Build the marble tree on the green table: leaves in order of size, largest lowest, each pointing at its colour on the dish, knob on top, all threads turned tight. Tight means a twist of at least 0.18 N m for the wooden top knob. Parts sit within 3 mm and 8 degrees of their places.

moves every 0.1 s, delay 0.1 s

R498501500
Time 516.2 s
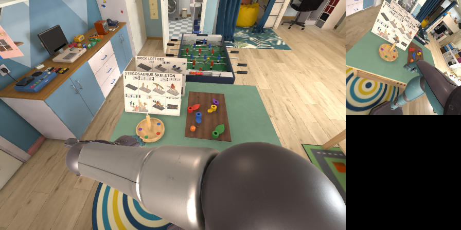C548 R455629317500600500535500594096t515488623i521606624m504606625r487607622l472604602e515535259

B504501501
B515505504
B530511508
B544517512
B553520514
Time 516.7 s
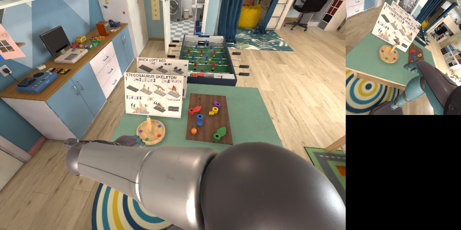C548 R455628318500600500535500594096t515488623i521606624m504606625r487607622l472604602e514535259

B557521515
R503501501 B557523517
B552521515
B542515510
B527509507
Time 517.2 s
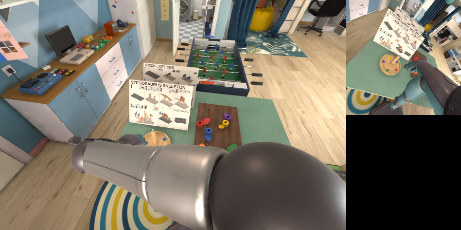C548 R459629319500600500535500594096t515488623i521606624m504606625r487607622l472604602e520535260

B512504503
hold
hold
hold
hold
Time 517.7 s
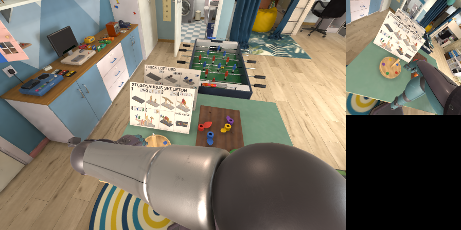C548 R459628318500600500535500594096t515488623i521606624m504606625r487607622l472604602e520534261

hold
hold
hold
hold
Ri499500500m500495500r500499500
Ri497500500m500471496r500482501l500495503
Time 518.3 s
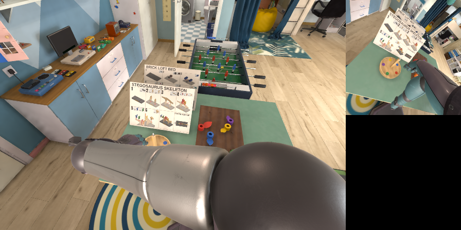C548 R459629319500600500535500594096t515488623i521606624m504606625r487607622l472604602e520535261

Ri495500500m501447477r501452490l503467506
Rm502449460r502439461l507440489
Ri497500500m502471456r502458450l507444459
Rl502473455
Rm500499490r501498482l501496474
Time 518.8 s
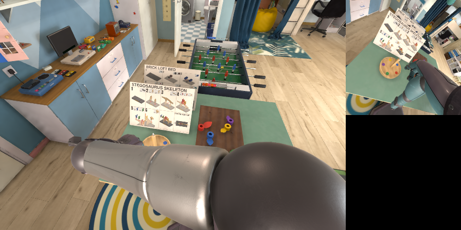C548 R459629319500600500535500594072t515488623i516605624m506545580r489541578l479538578e520535261

Rm500499497
R500502502t500504501i500493501r500500495l501500496
R501502506500499500500t500512501i500484501
R505504512500497500500t500514501i500485501
R514507523500493500500t500513500i500487500
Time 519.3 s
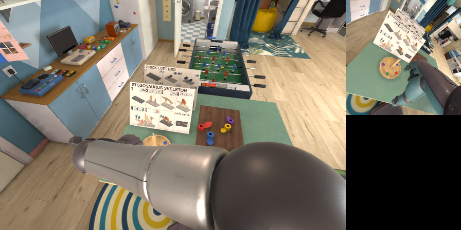C548 R459629319500600500535500594062t515493624i515596625m506543574r490540566l479539561e520535261

R526511534500488500500t500512500i500494500
R535515544500484500500t500506500i500496500
R542519550500482500500i500497500
R543522554500482499500t500511499i501487499m500500498r500500498l500501498
R543523555500482499500t500503500i500496500m500501500r501500500l500500499
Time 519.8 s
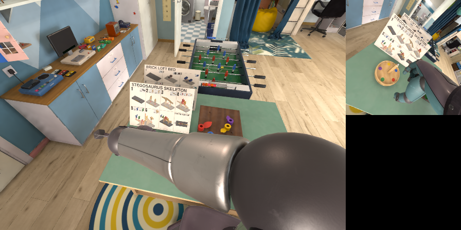C548 R471633334500600500517500599039t515509624i515582625m506543574r490540566l479539560e524534263

R542524556500482499500t500499500i500504500m500500501r500500501
R542524556500482499500m500500501
R543524555500482499500t500498500
R545524553500482499500
R547525550501481499500
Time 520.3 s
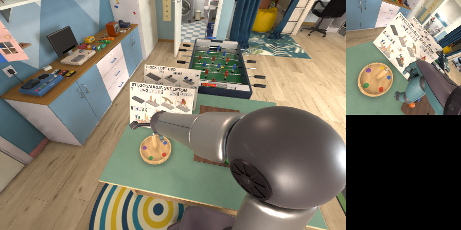C548 R488643356502600499492501600038t515511624i515583625m506544574r490540566l479539559e527535272

R549525546501481500500e537508537
R549525539501481500500e549510535
R549524531500482501500e561511532
R549523524500483501500e572515527
R550523516499483502500e582518520
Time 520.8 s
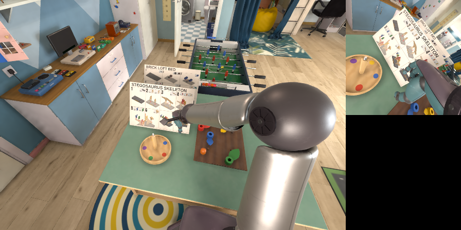C548 R508652372502600500466501594038t515511624i515583625m506544574r490540566l479539559e541540290

R550523510499483503500e588523513
R554523503498482505500e596530504
R559524496498481506500e604538494
R563525488497481506500e608547483
R565525483496481507500e603553474
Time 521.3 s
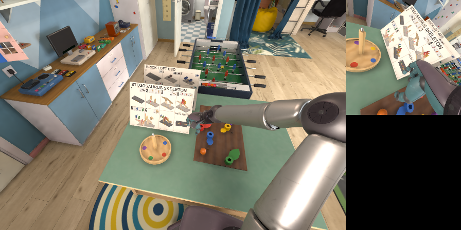C548 R529662373497600497444501583038t515511624i515583625m506544574r490540566l479539559e575551298

R565524478495481507500
R564524475494481507500
R563525472493482507500
R563525472492482507500
R563525472491482507500
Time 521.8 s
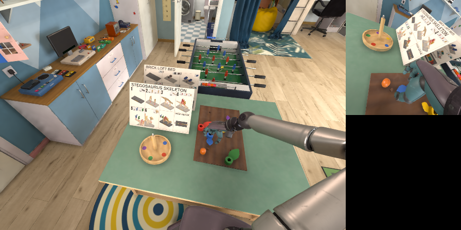C548 R552670365490599489426500567038t515511624i515583625m506544574r490540566l479539559e609573289

R563524473490482507500
R561523475489481507500
R557521477488480506500
R546518481487479506500
R532515485487479505500
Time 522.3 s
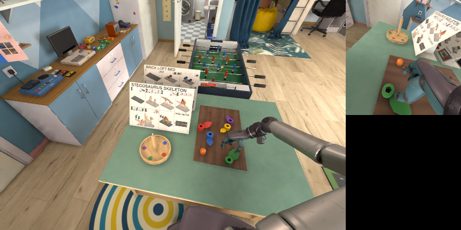C548 R579679352485595471410499544038t515511624i515583625m506544574r490540566l479539559e621591282

R518512491487479503500
R507510496488480502500
R500507500490483501500
R498505502492488501500
hold
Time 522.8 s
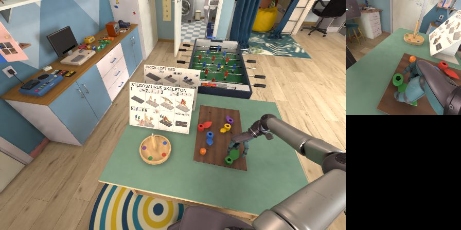C548 R586683347491588454402500518038t515511624i515583625m506544574r490540566l479539559e618600293

hold
hold
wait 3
R499503502
hold
R499503502
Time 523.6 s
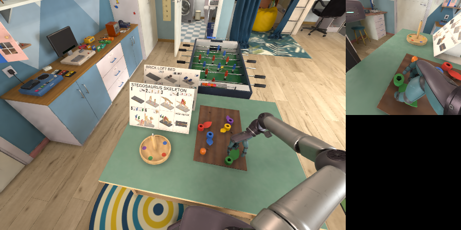C548 R586683348493587451401500514038t515511624i515583625m506544574r490540566l479539559e616602296

hold
R500502502
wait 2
R495503499
R489505497
R482512494
R478519493t500506500i500494500
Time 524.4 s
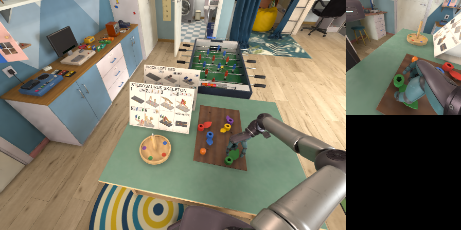C548 R584684347493587451401500514038t515511624i515583625m506544574r490540566l479539559e616602296

R482525494e505508495
R489527497500499500500e504511497
R495522500t500504500i500495500e504511497
R499516501
Rt500503500i500496500
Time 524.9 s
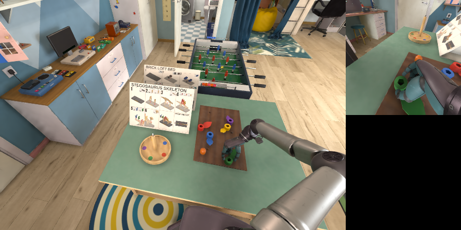C548 R578693345493587451401500513027t515517624i515575625m506544574r490540566l479539559e617606297

Rt500504500i500496500
hold
Rt500504499i500496499r500500499
Rt500513498i501488498m500500497r500500497l500501498
Rt501521495i502480495l501500497
R499500501t501522495i502479495m500500497r500500497l501501497
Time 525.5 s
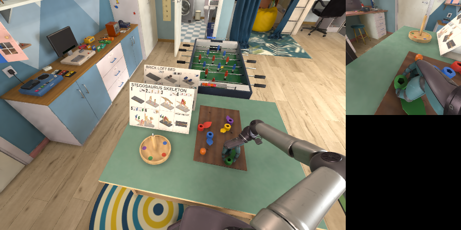C548 R579694345493587451401500513023t515520624i515572625m506544572r490540564l479539558e617607297

R499498501t502523494i503477494m500500497r500500497l501501498
R499491501m500500497r500500497l500500498
R499481501m500500497r500500497l500500498
R496470502499502500500m500500497r500500497l500500498
R490462503499505500500
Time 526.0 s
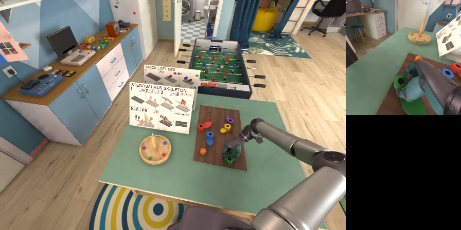C548 R578690345493587451401500514022t515521624i516572625m506544568r490540560l479540554e617605296

R479459504498509500500m500500497r500501498l500501498
R464458505497514500500
R452459507497519501500
R444460508496521501500m500501498r500501499l500501499
R441461508496522502500e497467482
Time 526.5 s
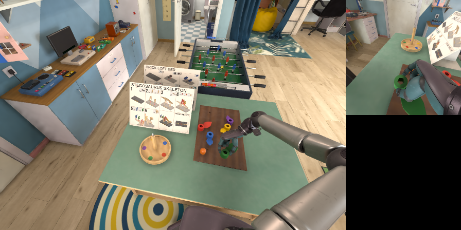C548 R566673346485585450405500530022t515521624i516572625m506544564r490541558l478541552e616593293

R440462507495522502500e496468483
R440462507496523503500r499501499e494468483
R440462508496523503500
R438465508496523504500
R436469508495523504500
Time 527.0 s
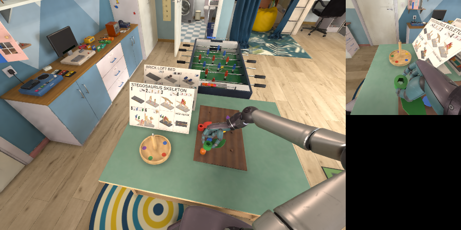C548 R542656349467582453418500558022t515521624i516572625m506545563r490542556l478542551e613580289

R435478508495524505500
R434487508495525505500
R434495507496525505500
R433500507497525505500
R432502507498525505500
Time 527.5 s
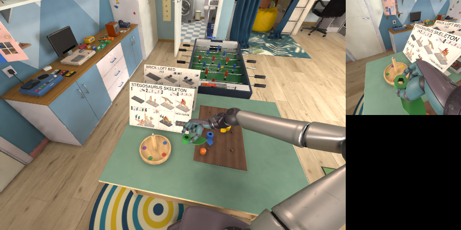C548 R514648352448576462442501581022t515521624i516572625m506545563r490542556l478542551e605570291

R431502507498526504500
R432502507499526503500
R433502507499526503500
R440503506500525502500
R451503504500525501500
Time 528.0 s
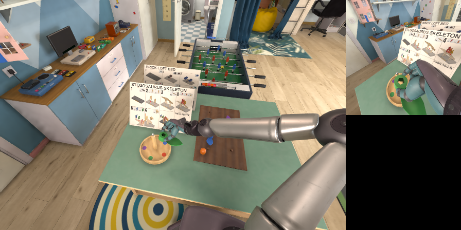C548 R487648355433572482474501597022t515521624i516572625m506545563r490542556l478542551e592564300

R467502502501526500500
R481501500501526499500
R492501500500526498500
R497501500500525497500t504523494r500501499
R498501499499525496500e461477489
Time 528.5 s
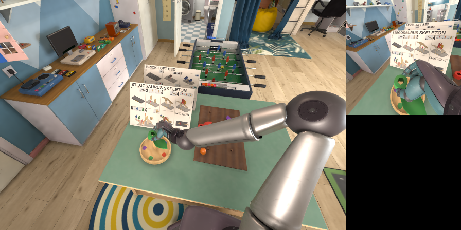C548 R476648356431572506510500600022t515521624i516572625m506545563r490542556l478542551e572556305

R498501499499525496500
R498501499498525495500
R498502500498525495500
R497501500498525494500
R497501500497525494500t501523494
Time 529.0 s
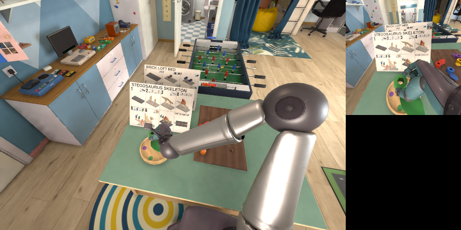C548 R476648356442576528543501590022t517521624i516572625m506545563r490543556l478542551e556550304

R497501500496525494500
R497501500496525495500
R497502500495525495500
R497502500495525495500
R497504500495525496500
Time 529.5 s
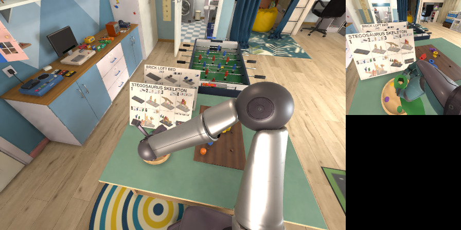C548 R476648356458581540569500572022t516521624i516572625m506545563r490543556l478542551e543551305

R497505501496524497500
R498506501496524497500
R498506502496522498500
R499506502497519498500
R499505502498513499500
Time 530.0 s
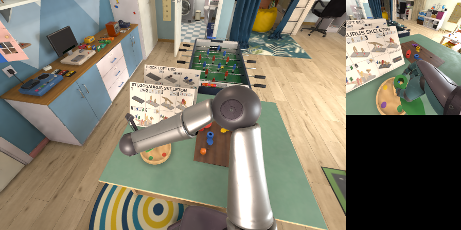C548 R476649356477585546590500545022t516521624i516572625m506545563r490543556l478542551e533556310

R499504502499508499500
hold
R499502502
hold
hold
hold
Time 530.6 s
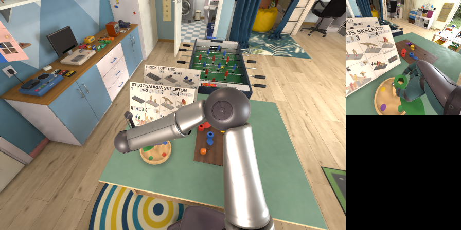C548 R476650356483587547594500533022t516521624i516572625m506545563r490543556l478542551e529559312

R498502505
R497502510499500500500
R494503517
R493504521498499500500
R494507518
R496510512
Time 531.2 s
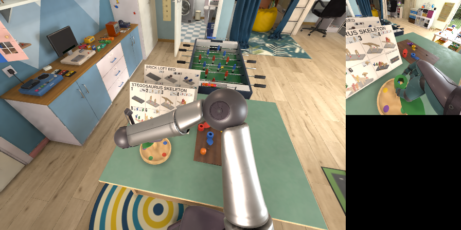C548 R475651361483587546594500533022t516521624i516572625m506545563r490543556l478542551e529561313

R497512506
R498514502
R499515501
R499516501
R499519501
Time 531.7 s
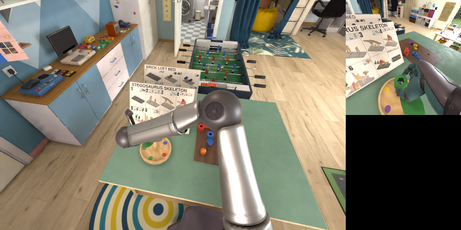C548 R474655363483587546594501534022t516521624i516572625m506545563r490543556l478542551e528564315

R499523501
R499531501t500522494
R499537502
R500544502
R500548501
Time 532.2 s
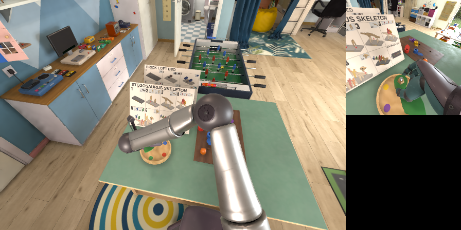C548 R474666363483587546594501534022t515521624i516572625m506545563r490543556l478542551e525569318

R500549501e490526512
R499549501
R499546501t503523494
R499540501
R499530501
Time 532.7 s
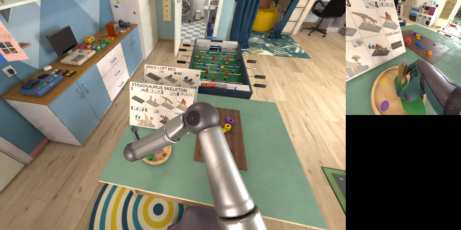C548 R474684363483587546594500534022t515521624i516571625m506545563r490543556l478542551e520581323

R500519501t501517497i501483496
R500510501t500506499i500494499
Rt500499500i500501500
R499503501t500497500i501503500
Rt500496500i501505500
Rt500495500i500506500m500499505r500498504l501498502
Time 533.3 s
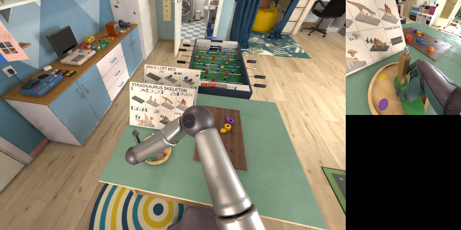C548 R474690363483587546594501534026t515518624i516573625m506545563r490543556l478542551e518586325

Rt500497500i499504500m500498507r500499504l500499503
Rt500499500m500498507r500498507l500498506
Rm500500506
Rm500501504r500500503l500500503
Rm500501503r500500502l501500502
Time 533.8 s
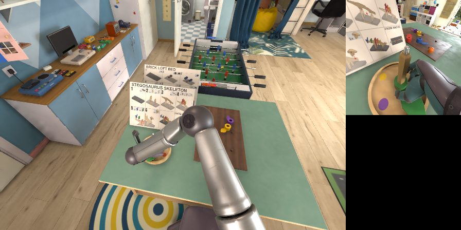C548 R474690363483587546594501534031t515514624i515579625m506543571r490540563l478539557e518586325

Rr500500502
Rr500500502
Rl500500501
Rr500500501
R499500501t500496500i500504500
R499495501
R499483501
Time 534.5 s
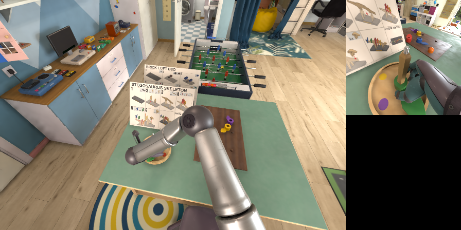C548 R474690363483587546594501534035t515513624i515581625m506543574r490540566l478539559e518586325

R500466502
R500450502500498499500
R500440502500496499500
R500436501500492499500
R500436502500488500500
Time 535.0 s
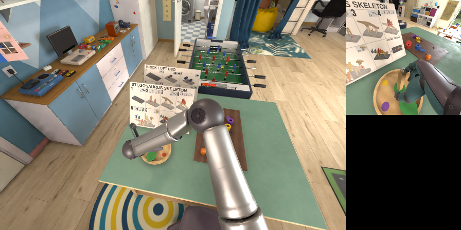C548 R474673363482587545593500536037t515511624i515583625m506543574r490540566l478539559e522576322

R502444502500485500500
R505457504500484500500
R514474508500483500500
R526488515500483500500
R541496520500482500500
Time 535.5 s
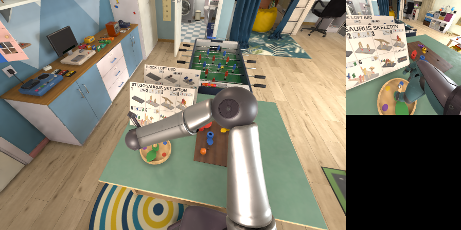C548 R476654364473587541584500555037t515511624i515583625m506543574r490540566l478539559e534560313

R552500525500482500500e555478479
R560503527500482500500
R563506529500483500500
R563511530500483500500
R562517530500483501500
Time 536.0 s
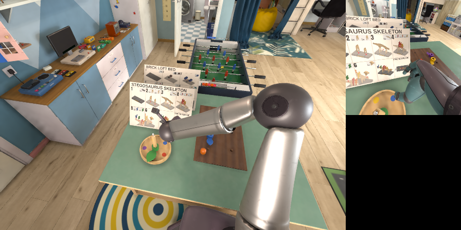C548 R498654373464587533568500574037t515511624i515583625m506543574r490540566l478539559e554553307

R561525529500483501500
R560532527500484500500e552514495
R559535527500484500500e554522499
R558538527500484500500e555529500
R558538528500484500500e555533499
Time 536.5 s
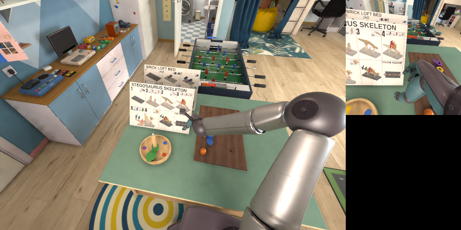C548 R522664384457587524548500588037t515511624i515583625m506543574r490540566l478539559e573557306

R558538527500484500500
R556535527500484501500
R554532526500484501500
R545527523500484501500
R533521519500483500500
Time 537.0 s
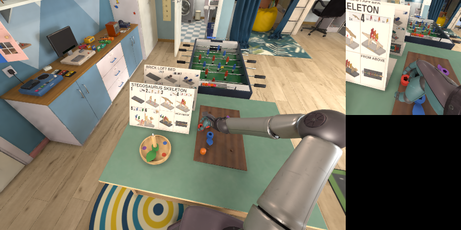C548 R544678394452587513527501596037t515511624i515583625m506543574r490540566l478539559e591572307

R520515514500484500500
R510510509500485500500
R504507506500488500500
R500505504501491500500
hold
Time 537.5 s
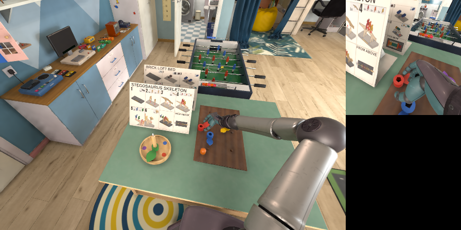C548 R551682398450587503506501600037t515511624i515583625m506543574r490540566l478539559e596581309

hold
R499502501500499500500
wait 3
R497503505
R495506510
R491513516
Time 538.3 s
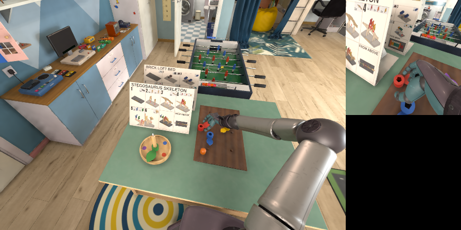C548 R551683398450587502503500600037t515511624i515583625m506543574r490540566l478539559e597583309

R489521520t500506500i500495500
R491527516
R494529511i500495500
R498524505t500504500i500495500
R499516503t500503500i500495500
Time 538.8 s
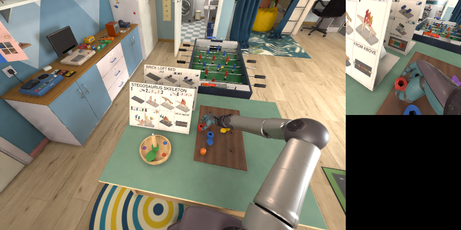C548 R548690404450587501503500600030t515516624i515578625m506543574r490540566l478539559e595590315

R500509502t500504500i500495500
Rt500504500i500495500
Rt500503500i500497500
Rt500511498i501489498m500500498r500500498l501500498
Rt501520496i502480495m500500497r500500497
Rt501522494i502478493m500500497r500500497l501500497
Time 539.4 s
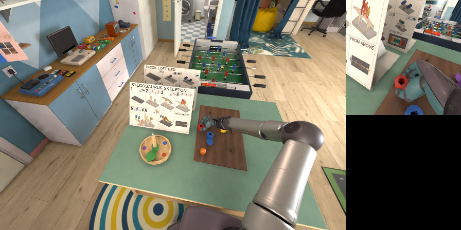C548 R548694404450587502503500600024t516520624i515573626m506543574r490540566l478539559e595593316

R499501501t501524494i502476493m500500497r500500497
R499498501m500500497r500500497l501500498
R499491501i504477494m500500497r500500497l501501498
R500480501m500500497r500500497l500500498
R498470496499502500500m500500497l500500498
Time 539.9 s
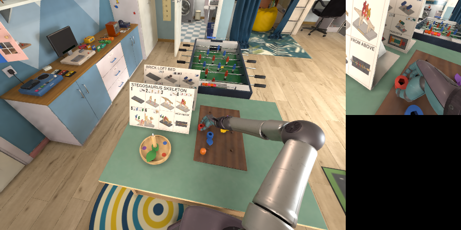C548 R548692404450587502503500600022t515520624i515571625m506544568r490540560l479540555e595592315

R496463489499504500500m500500497r500501497l500500498
R489459476499508500500
R482459464500512500500m500501498l500501498
R474460453500515500500
R469463448500516500500t503524494m500501498r500501499l500501499
